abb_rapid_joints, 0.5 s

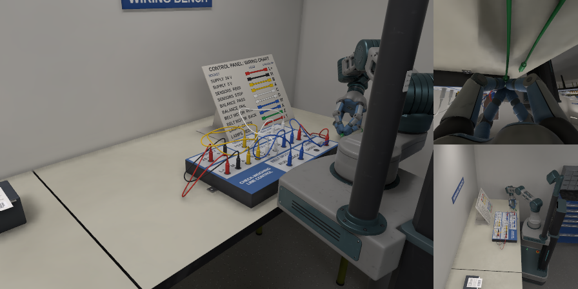R joints 82 -51 69 54 62 115 96, 364 -299 877, -37 67 -64, -84 5 54, 6, tips 0 -15 155, 13 0 155, 0 10 153, -9 0 153. Torso joints 581. Base. Camera -371 663 1317, 79 -46 -41, -50 -86 0
MoveAbsJ [82.5,-51.1,69.4,53.8,61.7,115.4,95.7], vmax, fine, tool0;
g_MoveTo 5.8;
Set_thumb [0.0,-14.7,155.1];
Set_index [12.8,0.0,154.8];
Set_middle [0.0,10.0,153.2];
Set_ring [-9.0,0.0,153.2];
Set_torso [581.1];
Set_base [0.0,0.0,0.0];

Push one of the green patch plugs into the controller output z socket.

MoveAbsJ [79.3,-45.0,53.5,66.0,34.5,111.7,106.5], vmax, fine, tool0;
g_MoveTo 0.0;
Set_thumb [0.0,-0.7,147.1];
Set_index [-9.2,0.0,140.8];
Set_middle [0.0,-8.0,141.1];
Set_ring [9.0,0.0,141.2];
Set_base [-0.1,0.0,0.0];
